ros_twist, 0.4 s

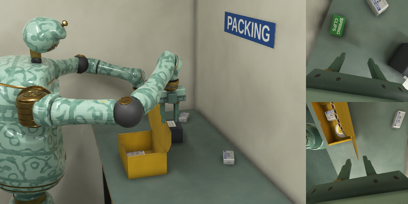R 543 -171 257, 1 4 -100, 100 1 1, 36. L 579 421 75, 25 9 -96, 23 -97 -3, 68. Base. Camera 187 -1496 782, 21 93 -32, 97 -22 -2

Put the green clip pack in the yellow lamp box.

right_twist: {linear: {x: 0.000, y: 0.000, z: 0.000}, angular: {x: 0.00, y: 0.00, z: 0.00}}
right_gripper: {position: 0.036}
left_twist: {linear: {x: 0.141, y: 0.205, z: -0.041}, angular: {x: 0.11, y: -0.16, z: -0.14}}
left_gripper: {position: 0.068}
cmd_vel: {linear: {x: 0.000, y: 0.000}, angular: {z: 0.000}}
